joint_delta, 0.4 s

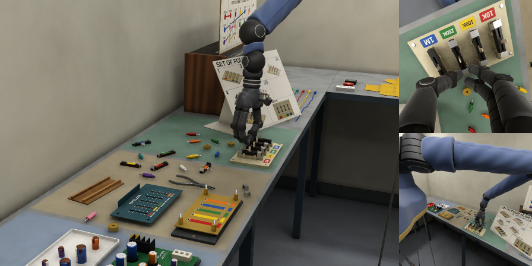R joints 71 89 -110 116 -48 -13 78, 433 -591 893, 7 9 -99, 84 53 11, 4, tips 0 -15 176, 15 14 178, -15 8 176. Torso joints 924. Base. Camera 902 998 1465, -18 -93 -32, -98 18 2

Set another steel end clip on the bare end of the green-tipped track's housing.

R499500499500501499500502t500498499i500502500m500502500 B500500500
